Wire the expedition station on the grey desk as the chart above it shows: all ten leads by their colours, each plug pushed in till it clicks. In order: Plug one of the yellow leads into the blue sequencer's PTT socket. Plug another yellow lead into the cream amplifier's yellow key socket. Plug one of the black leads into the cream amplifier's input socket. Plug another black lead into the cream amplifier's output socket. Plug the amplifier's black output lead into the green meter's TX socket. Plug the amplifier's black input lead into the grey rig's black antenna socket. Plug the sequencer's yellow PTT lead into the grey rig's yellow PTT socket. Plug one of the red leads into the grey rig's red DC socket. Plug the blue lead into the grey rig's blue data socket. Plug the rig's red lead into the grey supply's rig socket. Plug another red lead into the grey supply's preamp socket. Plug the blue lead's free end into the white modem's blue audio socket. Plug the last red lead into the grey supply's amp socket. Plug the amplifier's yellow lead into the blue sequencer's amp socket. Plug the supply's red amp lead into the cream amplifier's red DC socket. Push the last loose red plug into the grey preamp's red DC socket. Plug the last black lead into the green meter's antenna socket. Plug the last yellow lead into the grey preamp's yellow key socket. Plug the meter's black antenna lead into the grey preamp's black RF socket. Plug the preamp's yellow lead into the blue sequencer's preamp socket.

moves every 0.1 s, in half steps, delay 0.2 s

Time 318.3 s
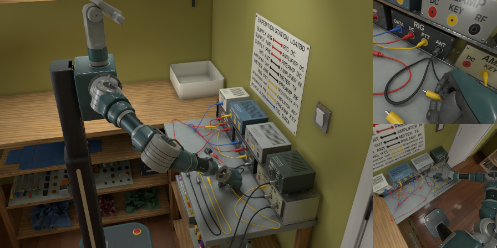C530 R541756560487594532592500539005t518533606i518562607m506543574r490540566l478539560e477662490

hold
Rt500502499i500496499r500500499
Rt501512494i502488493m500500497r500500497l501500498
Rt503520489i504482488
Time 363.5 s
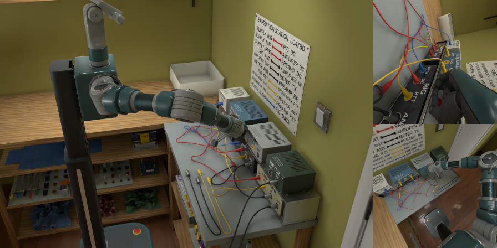C530 R562722594558579519476495597000t518540605i522550606m506545562r490543556l478542550e499634515

R485498500t500496500i498505500m500499506r499500503l500499503
R471498500t499488502i496515502m500498508r500498508l501498507
R458496499500502500500t500487502i498516502m500500506r500498505l500498505
R448496501499512503500t500489503i498512502m500500506r500499503
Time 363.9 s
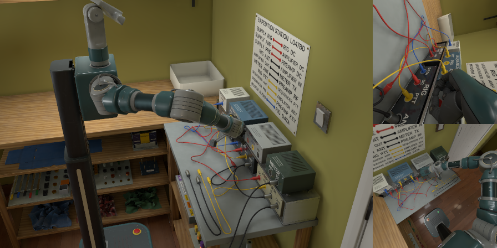C530 R560722594558579518477495597000t518539604i520553606m506544566r490543558l478541552e498634514

R444500508500522504500t500496500r500500502l500500502
R446506517501536506500i499501500m500500503r500500502
R452510524499550507500r500500502
R456514529500558509500i500499500r500500502l500500501
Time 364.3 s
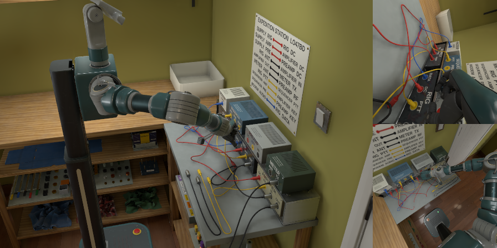C530 R550722595558580511489494599013t517527607i518567608m506543573r490541563l478540557e495633509

R459518531500560509500i500499500r500499501e520560526
R464524532498562510500t500501500r500499501l501500501
R467530530498562510500i500499500
R474536529500558509500
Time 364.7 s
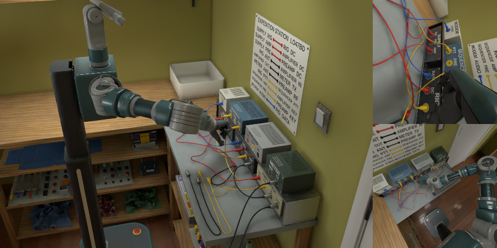C530 R541726600551585487532495595013t517527606i518566608m506544574r490541565l478540559e497643511

R479542527499554507500l500499501
R487538521498542505500e521536565
R492530517500528504500e512524545
R497522508501516502500
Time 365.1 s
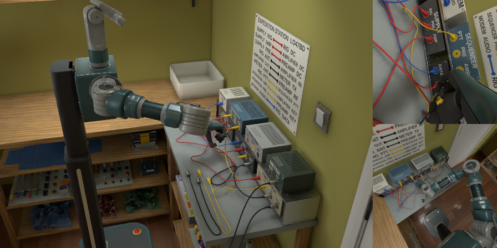C530 R535734605535588468568499573012t517528606i518566608m506544574r490540566l479539560e505654526

R499514503
R501504502
hold
hold
